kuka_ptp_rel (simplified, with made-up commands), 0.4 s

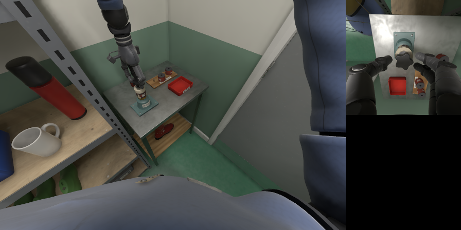R joints 120 -3 -101 102 -72 27 148, 579 253 1019, 0 0 -100, 66 75 -1, 56, tips 0 -40 177, 15 39 178, -15 39 178. Torso joints 592. Base. Camera 128 8 1397, 57 8 -82, 13 -99 0

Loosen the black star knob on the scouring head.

GRIP(42.7)
SET_thumb({thumb_x 0.0, thumb_y 8.9, thumb_z 0.1})
SET_index({index_x 0.0, index_y -8.6, index_z 0.1})
SET_middle({middle_x 0.0, middle_y -8.5, middle_z 0.1})
